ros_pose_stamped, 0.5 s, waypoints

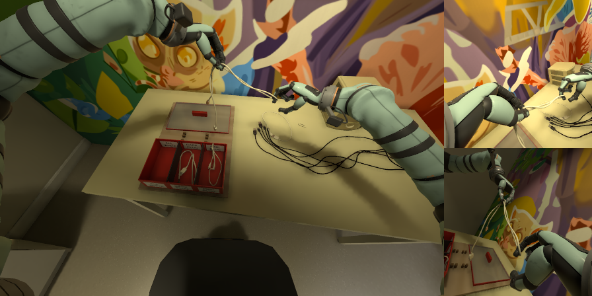R 556 -153 216, 14 62 -77, 66 52 54, 12, tips 4 20 99, 17 52 98, 5 38 52. L 566 20 330, -8 -48 -88, -92 37 -12, 0, tips 19 -36 104, 18 -48 105, 4 -43 102. Base. Head 2 44. Camera 188 2 533, 55 2 -84, 3 -100 -1
right_pose: {position: {x: 0.5563, y: -0.1534, z: 0.2162}, orientation: {x: -0.360, y: -0.869, z: -0.333, w: 0.057}}
right_gripper: {position: 0.0119}
right_thumb: {thumb_x: 0.0038, thumb_y: 0.0202, thumb_z: 0.0991}
right_index: {index_x: 0.0173, index_y: 0.0516, index_z: 0.0978}
right_middle: {middle_x: 0.0054, middle_y: 0.0379, middle_z: 0.0522}
left_pose: {position: {x: 0.5660, y: 0.0202, z: 0.3300}, orientation: {x: 0.528, y: -0.812, z: 0.185, w: 0.168}}
left_gripper: {position: 0.0000}
left_thumb: {thumb_x: 0.0187, thumb_y: -0.0362, thumb_z: 0.1036}
left_index: {index_x: 0.0179, index_y: -0.0476, index_z: 0.1054}
left_middle: {middle_x: 0.0040, middle_y: -0.0427, middle_z: 0.1023}
base: {forward: 0.0000, left: 0.0000, turn_left: 0.000}
head: {pan: 0.028, tilt: 0.768}

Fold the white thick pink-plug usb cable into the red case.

right_pose: {position: {x: 0.5562, y: -0.1533, z: 0.2165}, orientation: {x: -0.360, y: -0.869, z: -0.334, w: 0.057}}
right_gripper: {position: 0.0273}
right_thumb: {thumb_x: 0.0011, thumb_y: 0.0117, thumb_z: 0.1027}
right_index: {index_x: 0.0175, index_y: 0.0637, index_z: 0.1030}
right_middle: {middle_x: 0.0055, middle_y: 0.0379, middle_z: 0.0521}
left_pose: {position: {x: 0.5659, y: 0.0202, z: 0.3300}, orientation: {x: 0.528, y: -0.812, z: 0.185, w: 0.168}}
left_thumb: {thumb_x: 0.0181, thumb_y: -0.0368, thumb_z: 0.1032}
left_index: {index_x: 0.0174, index_y: -0.0414, index_z: 0.1030}
left_middle: {middle_x: 0.0036, middle_y: -0.0427, middle_z: 0.1024}
base: {forward: 0.0000, left: 0.0001, turn_left: 0.000}
head: {pan: 0.026, tilt: 0.766}
